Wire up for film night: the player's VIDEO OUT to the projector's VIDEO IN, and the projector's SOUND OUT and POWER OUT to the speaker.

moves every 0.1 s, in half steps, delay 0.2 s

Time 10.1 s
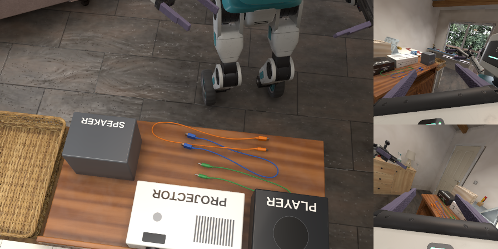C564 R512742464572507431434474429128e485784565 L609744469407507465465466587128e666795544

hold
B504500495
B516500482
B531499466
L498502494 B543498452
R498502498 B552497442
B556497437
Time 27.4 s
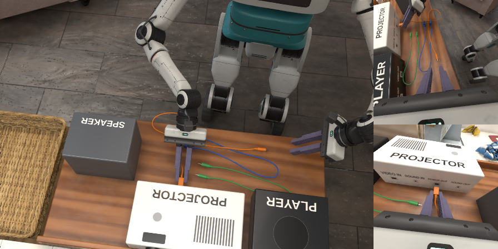C564 R493808352491564424401501513016e466772471 L582792375443581514524499597023e657766424

R498498490
R499496488498500502500
R499494486496500502500
R499492484
R497490482494500500500
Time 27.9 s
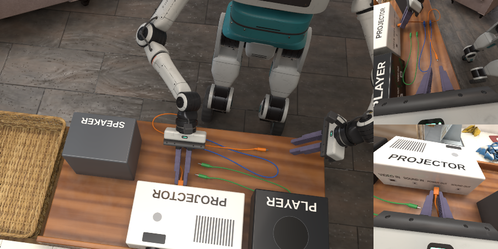C564 R493807350490564424401500513016e468771469 L582792375443581514524500597023e657766424

R497490478
R495488478
R500500500500500500500
hold
hold
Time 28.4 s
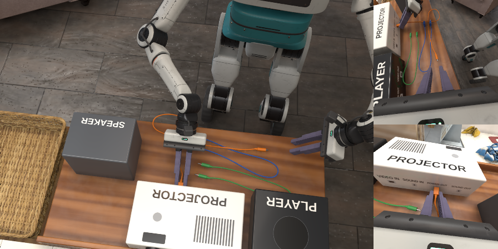C564 R493807349490564424401500513016e468771468 L582792376443581514524500597023e657766424

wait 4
R500500500
R502500504
hold
hold
R500498500
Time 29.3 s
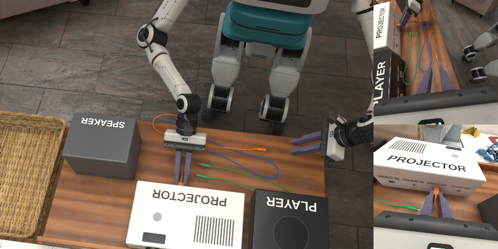C564 R493807349490564424401500513016e468771468 L582792375443581514524499597023e658766424

hold
hold
hold
R500500502498500500512
hold
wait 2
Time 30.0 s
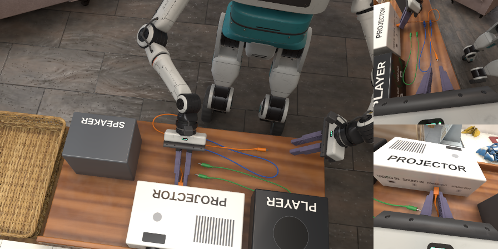C564 R493807349490564423401500513016e468771468 L582792375443581514524499597023e658766424

hold
R500500500
R500498500
R505482512502500500500
R513462527
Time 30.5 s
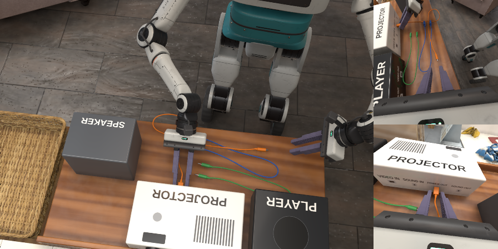C564 R493807349490563423401501513028e468771469 L582792375443581514524499597023e657766424

R524450535500488500500
R534448540502474502500
R538452538502468502500
R544460536502464500494
R548468534502464500500
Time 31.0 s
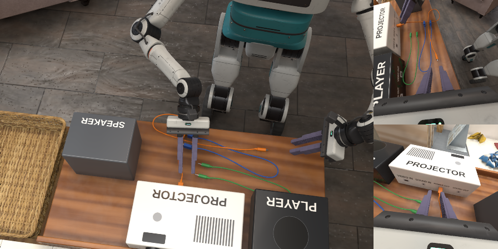C564 R499796357499564423400499500028e463768472 L582792375443581514524499597023e658766424

R549474532502464502500
R551482530502464502500
R553486529502464500500
R555492529504462500500
R553498527504462500500
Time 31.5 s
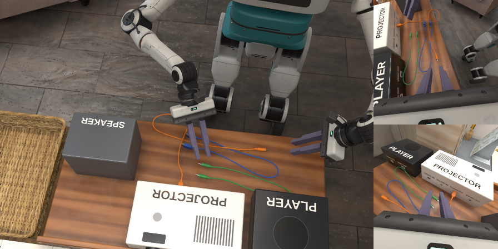C564 R512788367524565428406498467022e455762475 L582792375443581514524499597023e657766424

R555502525502464500500
R555508525502464502500
R555510523502464502500
R553514521502466500500
R551518520502464500500
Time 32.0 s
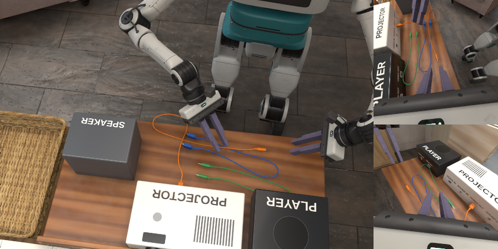C564 R527789374546568442423498436022e454759474 L582792375443581514524499597023e657766424

R549520518502464502500
R547522516502464502500
R545526518502464502500
R541526516502466502500
R537526514502466502500
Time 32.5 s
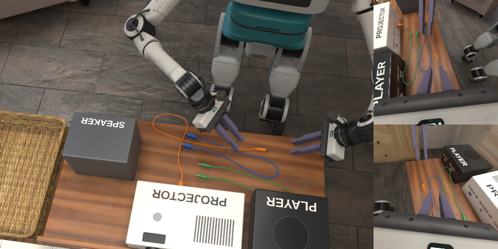C564 R541794379562569462449498414022e459760468 L582792375443581514524500597023e657766424

R535526514502464500500
R531526512502464500500
R524520509502470502500
R516514507502478502500
R508510504500488502500
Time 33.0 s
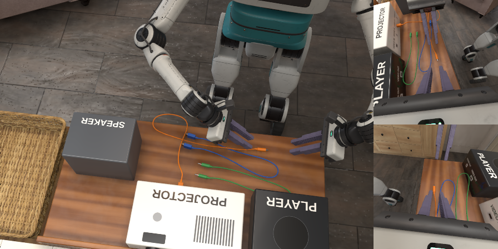C564 R551801383570570486481500402022e468762459 L582792375443581514524500597023e658766424

R502504502500496500500
hold
R500500500500500500500
hold
R512508495500502500500
R529520489500504500500
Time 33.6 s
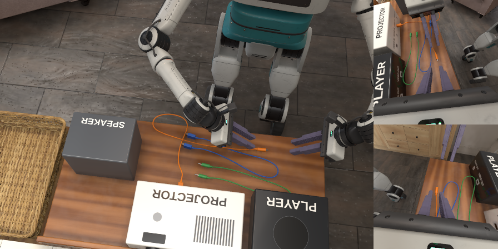C564 R553803384570571492489500401022e471761456 L582792375443581514524500597023e658766424

R535530490500504502500
R532532492
R526530497
R516524499
R506512498
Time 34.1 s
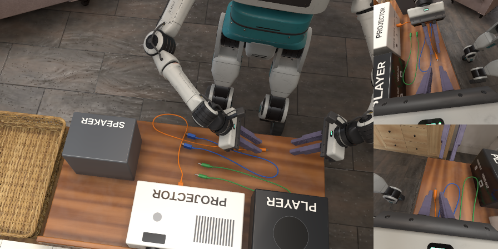C564 R560809382570571491487500401022e476764454 L582792375443581514524499597023e658766424

hold
hold
R500500500500500500478
hold
hold
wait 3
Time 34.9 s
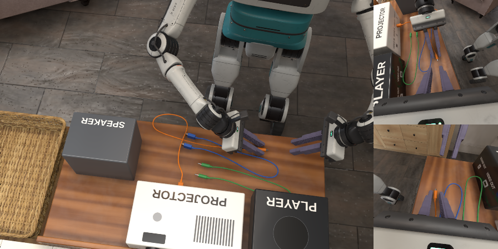C564 R562812382570571491487500401022e478765454 L582792375443581514524499597023e657766424

hold
hold
R500478500
R500452500
R500432500
R500422500
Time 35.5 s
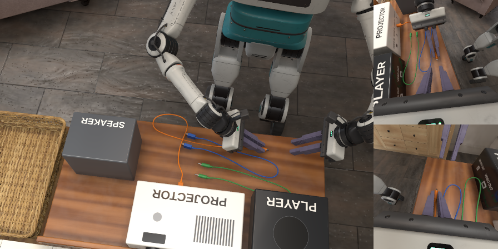C564 R562809382570571490487500401011e478764454 L582792375443581514524499597023e658766424

R500414500
R500416500
R500432500
R500450500
R500474500
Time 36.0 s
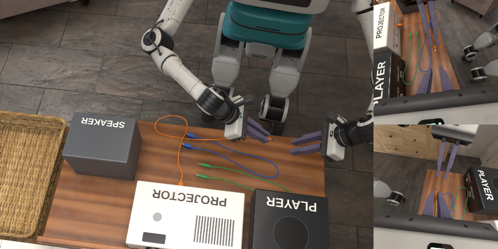C564 R562787382569571490486500401011e474756450 L582792375443581514524499597023e657766424

R500492500
hold
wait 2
B501500496
B505500484
B510500467
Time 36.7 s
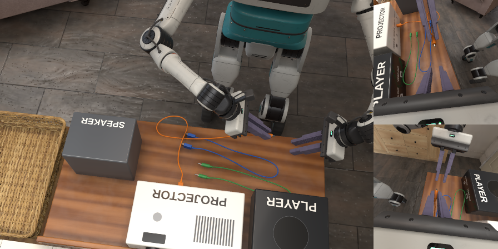C564 R562782382570571491487500401011e474752449 L582792375443581514524500597023e657766424

L496502498 B515499451
R496500500 B518499441
L496500500 B519499436
B519499437
B517499442
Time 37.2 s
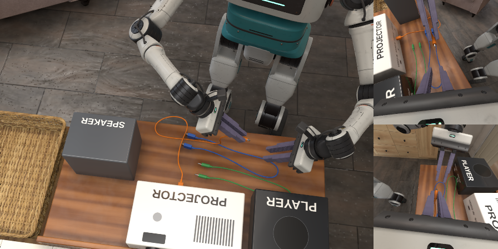C564 R538782379567571479470500405011e465752458 L557792369446581524540499592023e643766408

B514499453
B510500467
R502500500 L504498500 B505500484
R504500498
R504500500 L504500500
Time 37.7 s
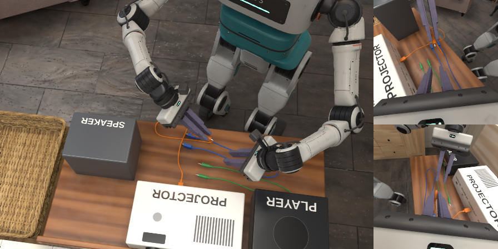C564 R513782380562571467454500411011e454753472 L530792367452581533556499583023e619766388

L502500500
hold
hold
R490496506500510500500
R475494511500520500500
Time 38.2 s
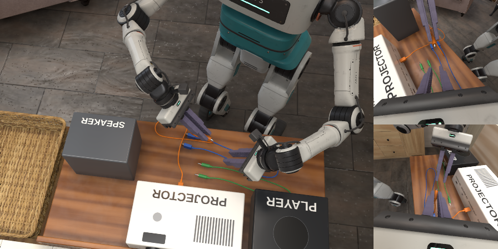C564 R514782380562571467454500411011e454753473 L531792367451581533555499583023e618766387

R455496524500526500500
R438500539500532500500
R428504551500534498500
R421510556500532498500
R419516558500530500500
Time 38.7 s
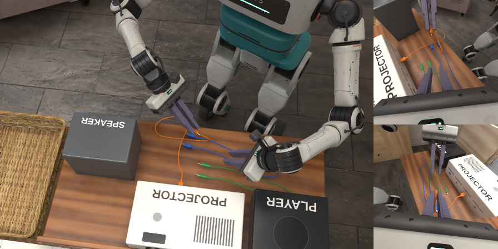C564 R502781387553571453434500425011e447753485 L531792367451581533556499583023e618766387

R419518558500528500500
R417518558500526500500
R417520558500526500500
R417522556502526500500
R415524554502526500500
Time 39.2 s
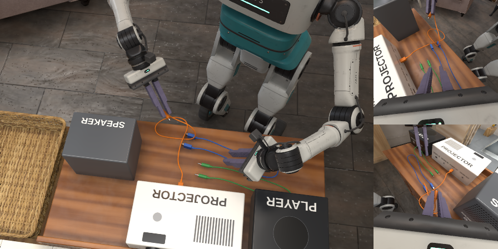C564 R479786403538571440416499446011e440752513 L531792367451581533556499583023e618766387

R414526550500526500500
R412528548500528500500
R406530542500530500500
R404532534500532500500
R407534520500534500500
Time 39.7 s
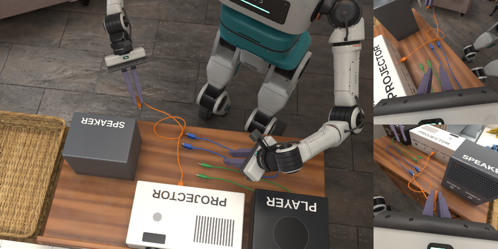C564 R455793417521571433404500470011e439744536 L531792367451581533556499583023e618766387

R412534506500536502500
R421532484500536502500
R434528465500534500500
R452522456502526500500
R472512455500514502500
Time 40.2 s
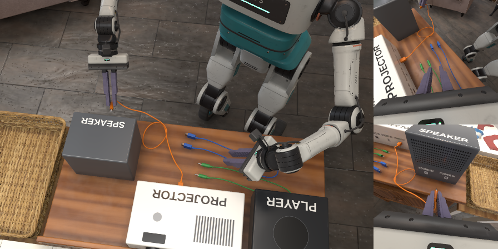C564 R431802418498571429400500503010e440742541 L531792367451581533555500583023e618766387

R487506471500506502500
hold
hold
hold
hold
R500500496
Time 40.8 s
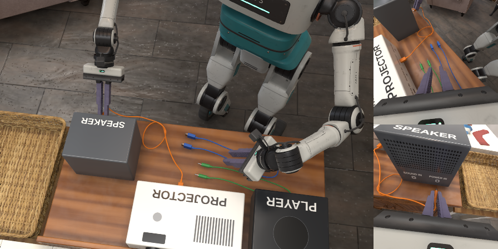C564 R425804410491571430401500512010e440750532 L531792367451581533556500583023e618766387

R498500490
R499500488
R496500490
R496500490
R498500490
R498500490
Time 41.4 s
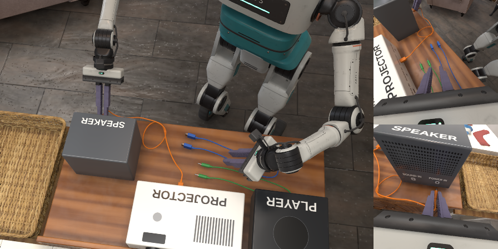C564 R425805408491571430401500512010e440751530 L531792367451581533555499583023e618766387

R498500490
R498500490
R498500490
R498500490498500500500
R498500490
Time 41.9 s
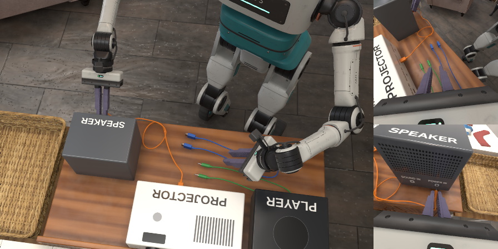C564 R424805405491571430401500512010e441753527 L531792367451581533556499583023e618766387

R498500490
R498500490
R498500490
R498498490
R498498490
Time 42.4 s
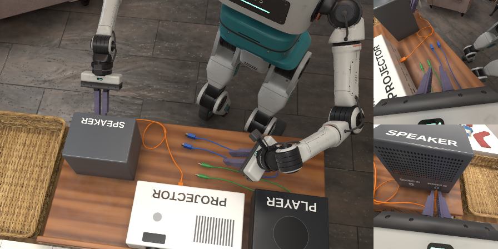C564 R424805402491570429401500512010e441754524 L531792367451581533556499583023e618766387

R497496488498500500500
R497492486496500500500
R497490482494502502500
R495490480
R495490478494500502500
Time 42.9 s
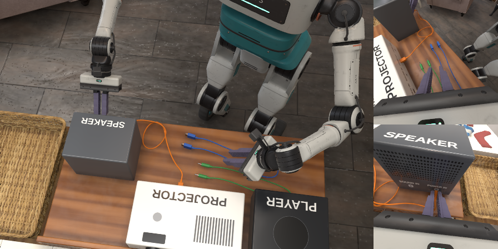C564 R424805401492571430401501512010e441754522 L531792367451581533556500583023e618766387

R495490478 L500502498
R497490486
hold
hold
R500494494496500500500
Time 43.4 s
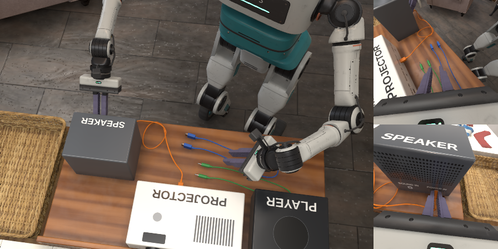C564 R424805399492571430401500512011e441755521 L531792367451581533556500583023e618766387

R502498502498500500500
R502500504500500500500 L500500500
hold
hold
R500500500500500500500
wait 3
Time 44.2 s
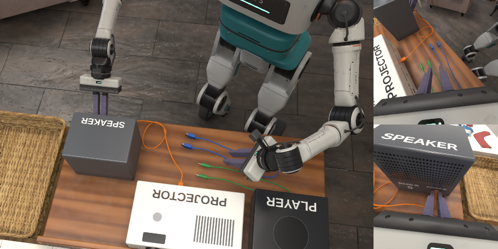C564 R424805399491571430401500513011e441755521 L531792367451581533555499583023e618766387

R500500502500500500513 L500500500500500500504
hold
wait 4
R500498500
R509486512500498500500 L487494483500496500500
R521470527500496500500 L472486461500490502500
